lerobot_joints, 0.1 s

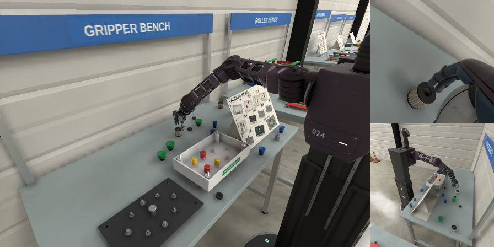R joints 71 100 -112 81 -127 50 -76, 224 -677 95, 0 0 -100, -9 -100 0, 63, tips 12 1 104, 20 77 105, 5 77 105, -8 34 56, -18 32 50. Torso joints 746. Base. Camera 691 189 635, -44 -76 -47, -86 51 -3
{"j1.pos": 71.1, "j2.pos": 99.6, "j3.pos": -111.7, "j4.pos": 81.2, "j5.pos": -127.2, "j6.pos": 49.7, "j7.pos": -75.7, "grip.pos": 78, "thumb_x.pos": 12.2, "thumb_y.pos": 1.3, "thumb_z.pos": 104.3, "index_x.pos": 20.2, "index_y.pos": 77.0, "index_z.pos": 105.4, "middle_x.pos": 5.3, "middle_y.pos": 77.1, "middle_z.pos": 105.3, "ring_x.pos": -8.3, "ring_y.pos": 33.8, "ring_z.pos": 55.6, "little_x.pos": -17.6, "little_y.pos": 32.4, "little_z.pos": 50.3, "t1.pos": 746.0, "forward.pos": 0.0, "left.pos": 0.0, "turn_left.pos": 0.0}

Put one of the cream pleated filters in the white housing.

{"j1.pos": 69.9, "j2.pos": 94.3, "j3.pos": -113.3, "j4.pos": 69.5, "j5.pos": -119.4, "j6.pos": 50.2, "j7.pos": -74.5, "grip.pos": 78, "thumb_x.pos": 12.4, "thumb_y.pos": 1.5, "thumb_z.pos": 104.0, "index_x.pos": 20.6, "index_y.pos": 77.2, "index_z.pos": 105.0, "middle_x.pos": 4.7, "middle_y.pos": 77.2, "middle_z.pos": 105.3, "ring_x.pos": -8.3, "ring_y.pos": 34.5, "ring_z.pos": 55.3, "little_x.pos": -17.3, "little_y.pos": 32.4, "little_z.pos": 50.3, "t1.pos": 746.0, "forward.pos": -0.1, "left.pos": 0.1, "turn_left.pos": 0.0}
